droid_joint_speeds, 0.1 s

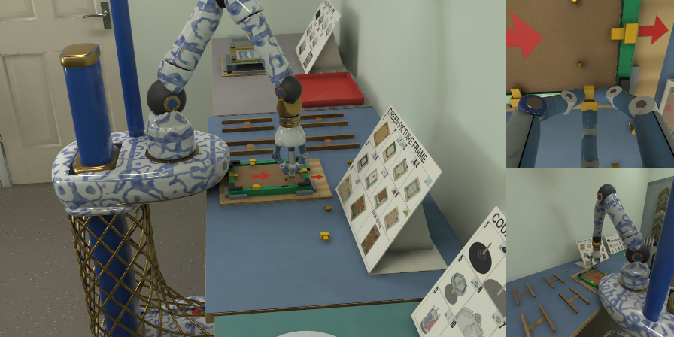R joints -21 28 -40 128 33 34 -12, 405 -85 72, 1 1 -100, 84 -54 1, 14, tips 0 -15 146, 12 7 146, -14 8 146. Torso joints 589. Base. Camera 217 -1694 901, 4 89 -45, 100 -7 -4

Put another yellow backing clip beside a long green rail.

[0.17, 0.09, 0.13, 0.10, 0.07, -0.14, -0.25, 1.00, 0.000, 0.000, 0.000, 0.000, 0.000, 0.000, 0.000, 0.000, 0.000, 0.000, 0.000, 0.000, 0.00]
